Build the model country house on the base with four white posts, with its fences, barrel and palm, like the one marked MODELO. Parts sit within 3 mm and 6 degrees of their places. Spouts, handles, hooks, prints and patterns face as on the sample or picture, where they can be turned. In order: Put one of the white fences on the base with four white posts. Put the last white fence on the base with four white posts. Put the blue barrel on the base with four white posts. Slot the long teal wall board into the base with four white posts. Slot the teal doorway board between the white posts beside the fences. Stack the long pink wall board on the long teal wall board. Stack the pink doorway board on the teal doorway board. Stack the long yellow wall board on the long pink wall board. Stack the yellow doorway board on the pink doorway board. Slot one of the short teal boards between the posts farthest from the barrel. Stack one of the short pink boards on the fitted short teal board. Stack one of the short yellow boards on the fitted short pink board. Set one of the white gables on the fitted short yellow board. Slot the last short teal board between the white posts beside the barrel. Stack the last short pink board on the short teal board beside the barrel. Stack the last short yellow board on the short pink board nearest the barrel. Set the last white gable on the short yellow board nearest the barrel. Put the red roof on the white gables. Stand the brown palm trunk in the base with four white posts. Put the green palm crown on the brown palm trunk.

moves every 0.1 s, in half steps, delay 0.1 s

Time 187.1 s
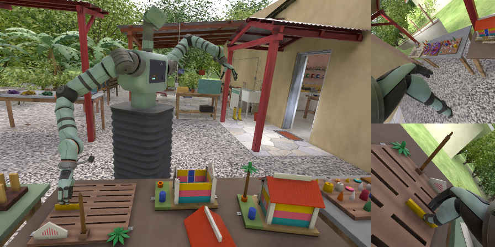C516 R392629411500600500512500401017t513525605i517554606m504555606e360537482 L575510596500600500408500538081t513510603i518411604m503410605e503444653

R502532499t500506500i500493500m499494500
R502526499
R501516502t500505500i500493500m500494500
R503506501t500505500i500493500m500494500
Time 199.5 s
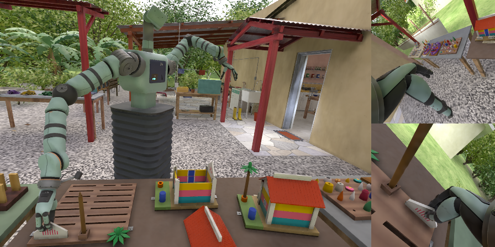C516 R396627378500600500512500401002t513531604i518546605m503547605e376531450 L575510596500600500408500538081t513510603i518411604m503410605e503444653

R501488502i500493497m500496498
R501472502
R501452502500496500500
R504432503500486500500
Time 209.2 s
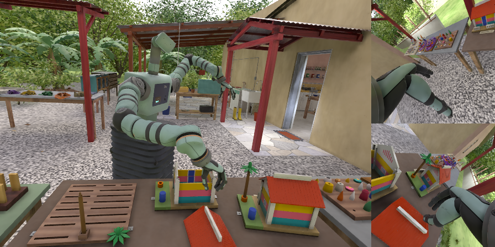C516 R527594390499600500597501522021t512523604i517556605m503556605e445550423 L576546596499600500408499538081t513510603i518411604m503410605e506483658

R498536501e497544493 L498536501e503544501
R498536501e498546492 L496536502e502542499
R498536501e498546492 L497536504e500540496
R498534501e497546493 L497536504e499536494
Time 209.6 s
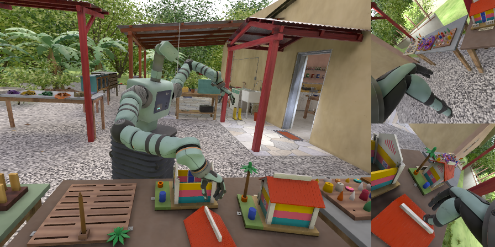C516 R527603390499600500597501522021t512523604i517556605m503556605e443560421 L576554595500600500408500539081t513510603i518411604m503410605e506492657

R496534502e497544493 L496534502e496534491
R496530502499500498500e496542491 L496532502e493534490
R499524503e496540491 L495526504e490534489
R499514503e498532492 L495516504e489528492
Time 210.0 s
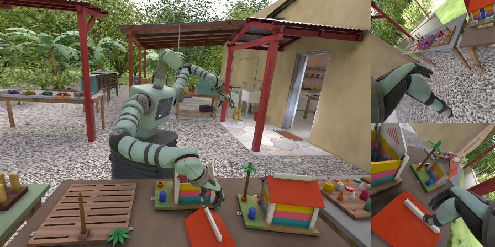C516 R526610390499600500597501522021t512523604i517556605m503556605e442569419 L576562596500600500408500538081t513510603i518411604m503410605e503499655

L495506503499500498500e494514496
R496496502 L495498504
hold
hold
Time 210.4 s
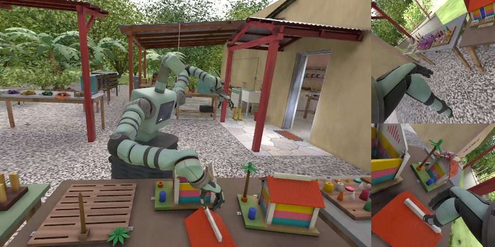C516 R526610390500600500597500522021t512523604i517556605m503556605e441570418 L576562596501600500408501538081t513510603i518411604m503410605e501501655

hold
hold
R506512495
R514522487499498498500
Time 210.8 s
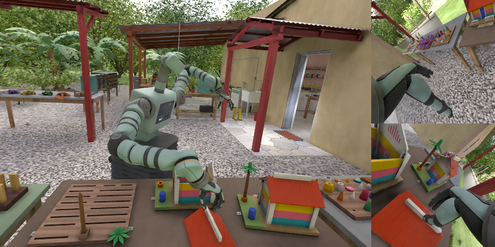C516 R527611390500600500597500522021t512523604i517556605m503556605e441571419 L576563596500600500408500538081t513510603i518411604m503410605e502501655

R516524486
R514520487
R507510492
hold
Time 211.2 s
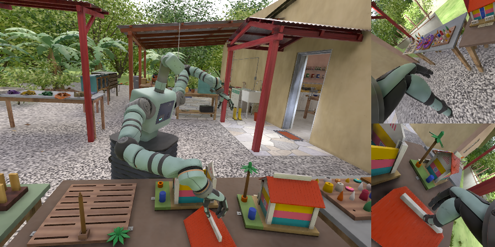C516 R530616387500600500597500523021t512523604i517556605m503556605e447574420 L576563596500600500408500538081t513510603i518411604m503410605e502501655

R497498504
hold
R498500501
R498516501
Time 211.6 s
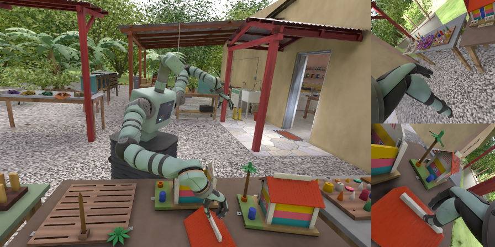C516 R530617387500600500597500523021t512523604i517556605m503556605e448574420 L576563596500600500408500538081t513510603i518411604m503410605e502501655

R498532501t501503500i500497500m500498500
R497534499t501505500i500495500m500496500 L498498501
R496530500m500496500
R496518502t500504500i500495500m500495500
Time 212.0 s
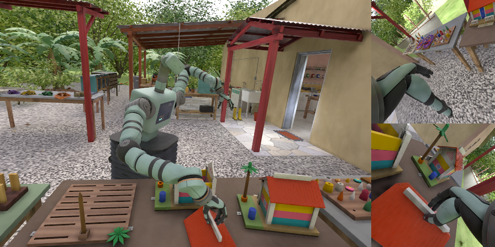C516 R530624386500600500597500523014t513526604i517552605m503553605e448578421 L576563596500600500408500538081t513510603i518411604m503410605e502501655

R498508501t500504500i500495500m500495500
Rt500504500i500495500m500495500
Rt500504500i500494500m500495500
Rt500503499i500498499m500499500
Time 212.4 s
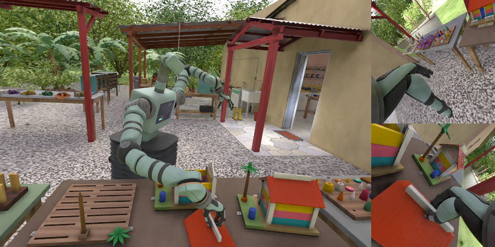C516 R530625386500600500597500523008t513528605i517548606m503549605e449578421 L576563596500600500408500538081t513510603i518411604m503410605e502501655

Rt501508497i500496498m501499499
Rt501510496m501499498
Rt501513496i500492497m500495498
R497494504m500494498
R497488504500502500500t501513496i499490497
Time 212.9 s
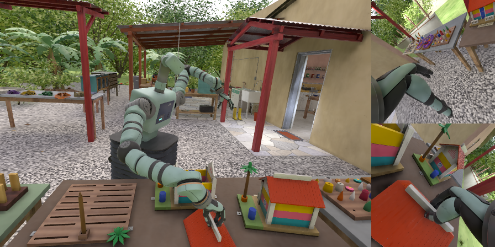C516 R530625386500600500597500523006t513530604i518547605m503549605e448578421 L576563596500600500408500538081t513510603i518411604m503410605e502501655

R498468501500508500500t501515495
R498446501500516500500
R497430504500524500500t501516494i499489495m500494498
R497422508502532499500t501517494i499488495
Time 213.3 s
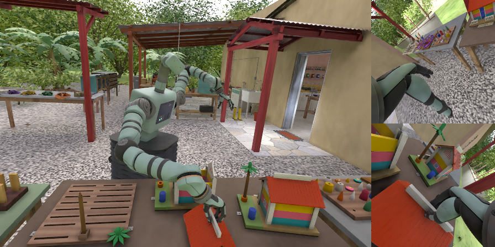C516 R530619386500600500599500517005t513530604i517547606m503548605e446575420 L576563596500600500408500538081t513510603i518411604m503410605e502501655

R494424512502534499500t502518493i500487494
R494428516500534500500
R495432518500536500500
R494438520502536499500
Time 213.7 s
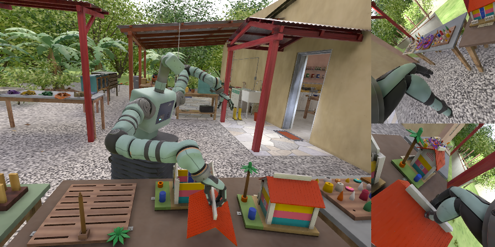C516 R529603389500600500600500492004t513530604i519547605m503548605e438565417 L576563596500600500408500538081t513510603i518411604m503410605e502501655

R491442524502536499500
R491444528500536500500
R489450532500534500500
R490454536502534499500
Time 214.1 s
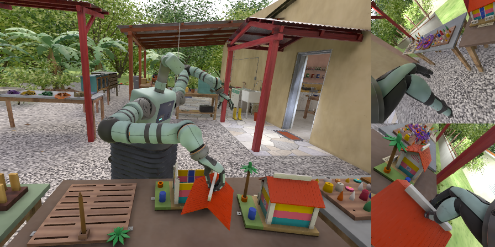C516 R527590394500600499592500462004t513530604i519546605m503548606e433551417 L576563596500600500408500538081t513510603i518411604m503410605e502501655

R489458538502536499500
R487460542500536500500m501493497
R486462549500534500500
R484464556502532499500
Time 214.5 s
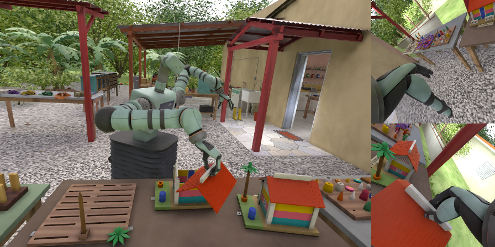C516 R525581403500600499579499439004t513530604i519546605m503548606e431543417 L576563596500600500408500538081t513510603i518411604m503410605e502501655

R482466564503534501500
R480468569503536501500
R482474568501536502500
R482478566501534502500
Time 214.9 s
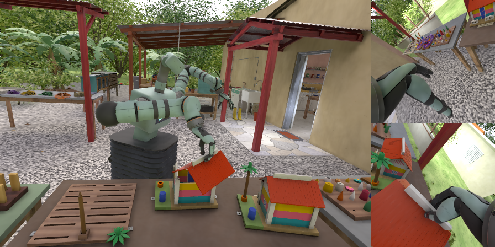C516 R521575417500600500560500420004t513530604i519546605m504548606e435540417 L576563596500600500408500538081t513510603i518411604m503410605e502501655

R484486560502534499500
R484492556502536499500
R487500553501536502500
R488508550501534502500
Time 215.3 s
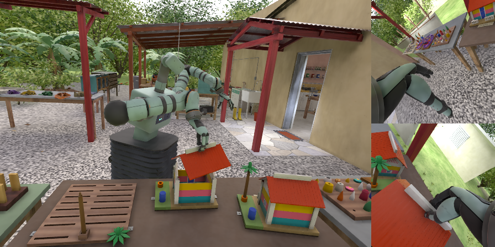C516 R518573429501600500540499408004t513530604i519546605m504548606e441539417 L576563596500600500408500538081t513510603i518411604m503410605e502501655

R489514543501530502500
R492520539503526501500t503519493i497488495m500493496e536454512 Le503502501
R490530531502520499500e524434518
R490542525500512500500e524448518
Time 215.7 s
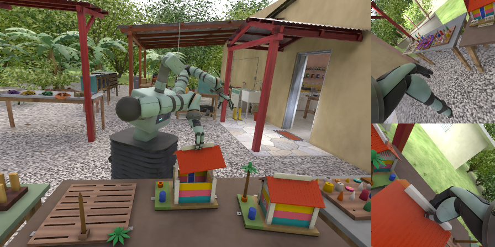C516 R516577439501600500516500401004t513530604i518547605m503547605e451529420 L576563596500600500408500538081t513510603i518411604m503410605e502501655

R492552519e523470511
R494552512e521486508
R496536502e513492505
R496516500
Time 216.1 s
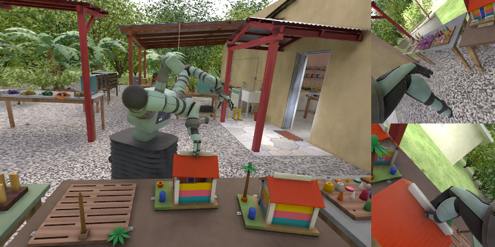C516 R515589442500600500512500401004t514531605i516547606m503547605e456524421 L576563596500600500408500538081t513510603i518411604m503410605e502501655

hold
hold
hold
R499502503494488501500
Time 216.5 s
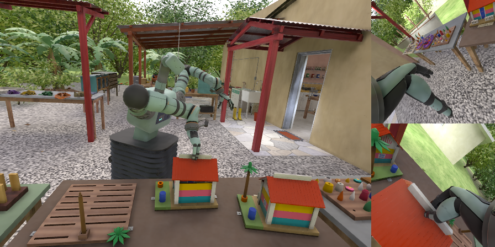C516 R515590442500600500512500401004t514531605i516547606m503547605e455524421 L576563596500600500408500538081t513510603i518411604m503410605e502501655

R499508503489478501500
R498510501492484502500
R498508501t501518493
R498504501
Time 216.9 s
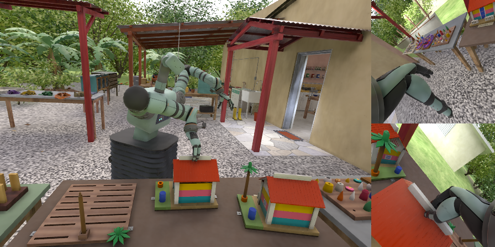C516 R515592442499600494523495403004t514531605i516547606m503547605e456526421 L576563596500600500408500538081t513510603i518411604m503410605e502501655

hold
hold
hold
R498498501497498499500
R498500501
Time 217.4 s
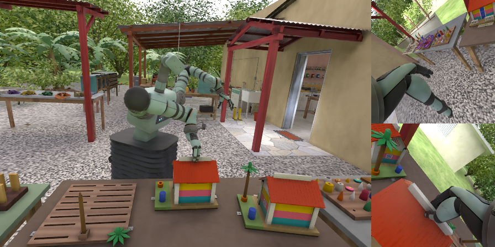C516 R515593442499600494523494403004t514531605i516547606m503547605e457526421 L576563596500600500408500538081t513510603i518411604m503410605e502501655

R496502500t500518493
R497502499t500514495i500490496m501496498
Rt500505499i500497499m500499500
R498496501t500499500i500501500m500501500
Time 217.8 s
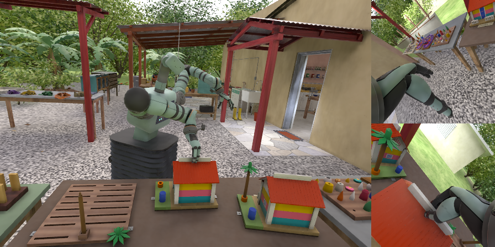C516 R515594442500600493524493403004t514530605i516547606m503547605e457527421 L576563596500600500408500538081t513510603i518411604m503410605e502501655

Rt500499500i500501500m500501500
Rt500498500i500501500m500502500
Rt500498500i500502500m500502500
Rt500495500i500506500m500506500
Rt500494500i500507500m500507500
Ri501505500
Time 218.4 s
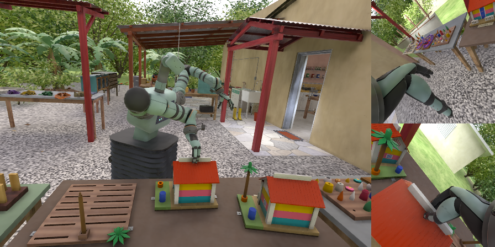C516 R515593442500600493524493403014t514526605i516553606m503552605e457527421 L576563596500600500408500538081t513510603i518411604m503410605e502501655

hold
Rt499499499
Rt499499500i501501500
Rt499493501i501509501m500505501
Rt499482502i501520501m501515502
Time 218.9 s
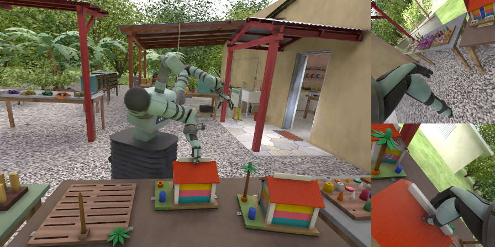C516 R515593442500600493524493403022t513522605i518557606m503556605e457527421 L576563596500600500408500538081t513510603i518411604m503410605e502501655

Rt500473499i502527499m502526501
Rt500474497i502524497m502527499
Rm501520498
hold
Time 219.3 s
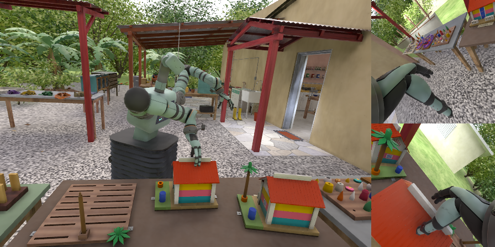C516 R515593442500600493524493403081t512493604i520587605m505586606e457527421 L576563596500600500408500538081t513510603i518411604m503410605e502501655

hold
hold
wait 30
Re507492506
Re506476508
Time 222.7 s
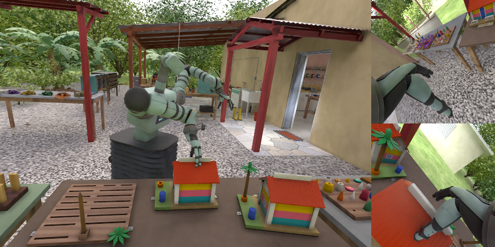C516 R515593442500600493524493403081t512490603i520589604m505590605e457526421 L576563596500600500408500538081t513510603i518411604m503410605e502501655

Re509464514
Re513460518
Re515458522
Re516456524
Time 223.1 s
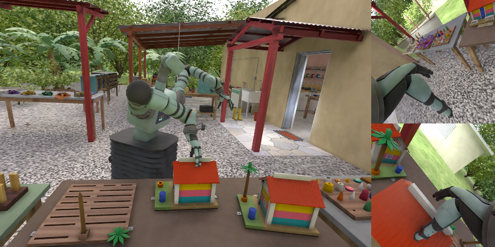C516 R515594442500600493524493403081t512490603i520589604m505590605e458520424 L576563596500600500408500538081t513510603i518411604m503410605e502501655

Re515466522
hold
hold
hold
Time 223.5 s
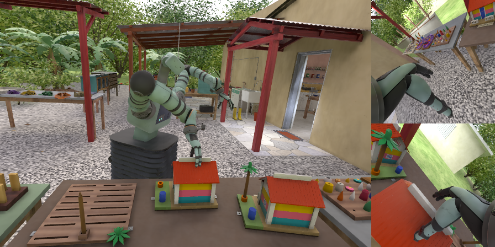C516 R515593442500600493524493403081t512490603i520589604m505590605e460513427 L576563596500600500408500538081t513510603i518411604m503410605e502501655

hold
hold
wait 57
R498470501
R498442501
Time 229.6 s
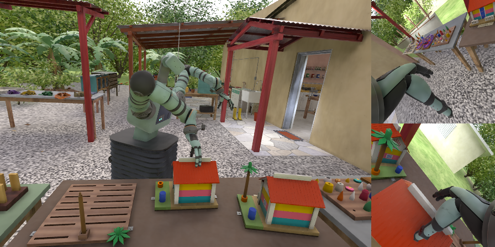C516 R515591442500600493524494403081t512490603i520589604m505590605e459512427 L576563596500600500408500538081t513510603i518411604m503410605e502501655

R496418500
R496404500
R498418501
R498440501
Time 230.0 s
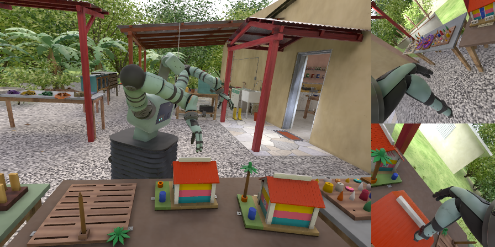C516 R514575442500600493524494403081t512490603i520589604m505590605e451508428 L576563596500600500408500538081t513510603i518411604m503410605e502501655

R500468500
R500490500
hold
hold
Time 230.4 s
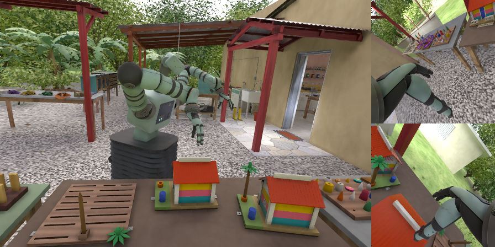C516 R515569442500600493524493403081t512490603i520589604m505590605e448506429 L576563596500600500408500538081t513510603i518411604m503410605e502501655

hold
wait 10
R498496501
R502498504501496502500
R507498506502492504500
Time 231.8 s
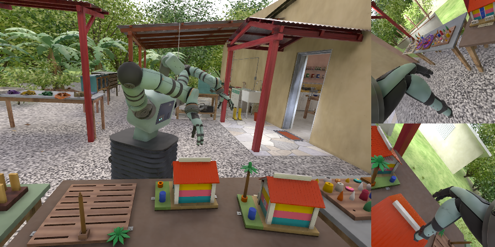C516 R515569443499600493525494403081t512490603i520589604m505590605e449506429 L576563596500600500408500538081t513510603i518411604m503410605e502501655

R511500508502490504500e515512495
R515502513502488504500e518516491
R519502513504486505500e521518492
R523502516507482506500e520522491
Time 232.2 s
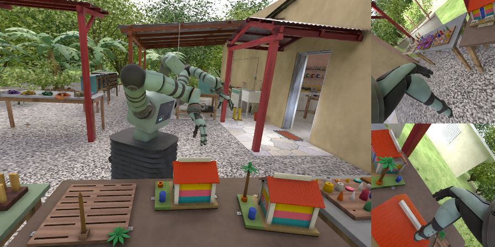C516 R519570445496600495534497406081t512490603i520589604m505590605e452509428 L576563596500600500408500538081t513510603i518411604m503410605e502501655

R525504519507478506500e524528489
R527506520508476507500e527534487
R529506519510476506500e526540485
R527508520512474506500e524546484
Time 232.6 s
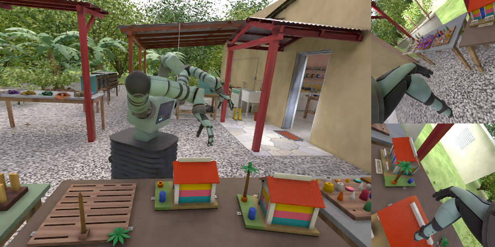C516 R525572450491600500550505413081t512490603i520589604m505590605e458516425 L576563596500600500408500538081t513510603i518411604m503410605e502501655

R526506518513472505500e519550484
R527506514515472504500e516556483
R525506510516474501500e511562481
R521504503517474499500e505568482 Le504500500
